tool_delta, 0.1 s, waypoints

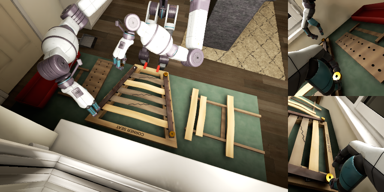R -245 665 293, 0 100 -1, 69 0 -72, 34, tips 21 31 153, 34 86 155, 9 85 154. L -117 688 604, 2 100 0, 46 0 89, 19, tips 22 -38 152, 34 -79 154, 9 -76 154. Base. Camera 789, 3 88 48, 100 -3 0

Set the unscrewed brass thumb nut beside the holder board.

R500500500500500500499t500500500i501500500m500500501 L527478529500501498484t502475491i498512496m499513494 B500500500
